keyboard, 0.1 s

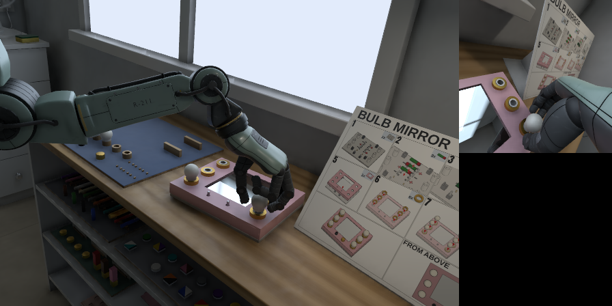R 101 420 679, 0 100 0, 98 0 -22, 40, tips 19 27 149, 31 86 150, 8 86 150, -13 48 80. Base. Camera 498, 4 43 90, 100 -9 0

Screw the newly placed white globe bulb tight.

> q6
